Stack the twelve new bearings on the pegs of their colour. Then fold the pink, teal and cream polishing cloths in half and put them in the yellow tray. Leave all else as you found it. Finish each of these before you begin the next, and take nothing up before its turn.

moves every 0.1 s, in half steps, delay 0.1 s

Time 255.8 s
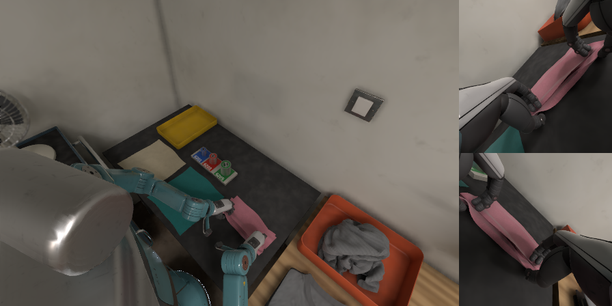C550 R525722317511599511570484570016t516532622i521562624m504566624e500692223 L496723349510599507419512443013t516464622i521438624m504435624e408686369

R505502504t500503500m500498500 L505500504t499503502m500503501
R505502504t500503500i500497500m500497500 L506502502t499501502i500502501m500504501
R505502504t500503500i500497500m500497500 Lt500498500i500503500m500505500
R503502503t500504499m500497499 Lt500496500i500504500m500505500
Ri500497500m500497500 Lt501497500i500501500m500501500
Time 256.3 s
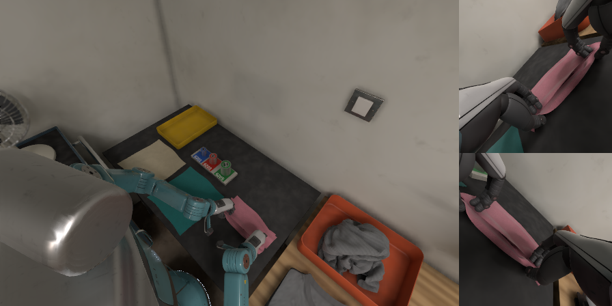C550 R526723318511599511570484570009t516536623i521558624m504562624e500692223 L497722349510599507419512443013t515467625i521440625m504440625e408686369

Rt500503499 L500502503t501493498i500503499m500501499
R500502500m500498500 Lt501488496i500506498m500503498
R500504500t500503500i500497499m500498500 L502502501t501489497
hold
Ri500497499
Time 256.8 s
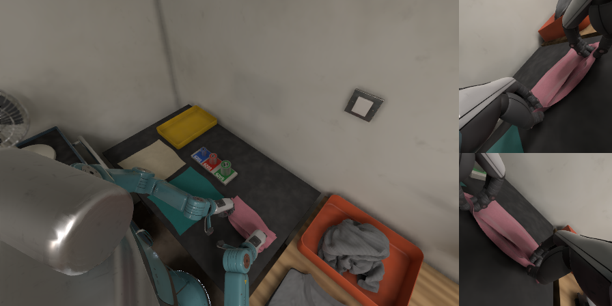C550 R526723318511599511570484570004t516539622i521557624m504559624e500692223 L497723350510599507419512443000t516459622i521444624m504444624e408686369

Rt500503499i500496499m500498499 L500504500
R500502500t500504499 Li499505498m500501500
L500504500t500495498
Rm500499500
Li500505499
Ri499496499
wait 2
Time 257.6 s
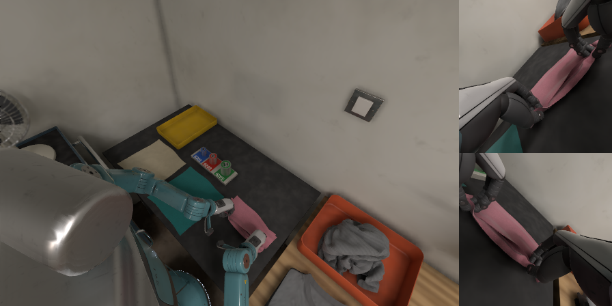C550 R526723318511599511570484570001t516540622i521556624m504556624e500692223 L497723349510599507419512443000t515458623i521444625m504445624e408686369

Rt500504499m500499500
Ri500496499
hold
Rt500505499m500499500
hold
Ri500495499 L500500500
R502498501m500498499 L500496500
R500494500t500506498 L500492500
R500490500i500495498m500498500 L500488500m500501500
